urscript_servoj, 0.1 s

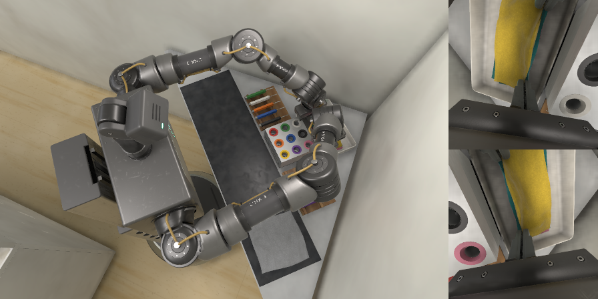R joints 99 1 -123 65 -59 11 69, 661 -81 861, 20 0 -98, 98 -1 20, 2. L joints 99 -4 -124 61 -58 13 69, 661 52 859, 20 0 -98, -98 1 -20, 2. Torso joints 692. Base. Camera 186 -352 1969, 8 35 -93, 93 -38 -6
servoj([1.7314, 0.0112, -2.1445, 1.1333, -1.0281, 0.1922, 1.1965]) # right
rq_move(250) # right
servoj([1.7239, -0.0622, -2.1637, 1.0650, -1.0179, 0.2321, 1.1992]) # left
rq_move(250) # left
set_torso([0.692])
set_base([0.000, 0.000, 0.0000])

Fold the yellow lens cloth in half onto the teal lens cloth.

servoj([1.7269, 0.0105, -2.1447, 1.1338, -1.0329, 0.1980, 1.1956]) # right
rq_move(244) # right
servoj([1.7199, -0.0602, -2.1619, 1.0720, -1.0197, 0.2291, 1.2020]) # left
rq_move(244) # left
set_base([0.000, 0.000, -0.0002])
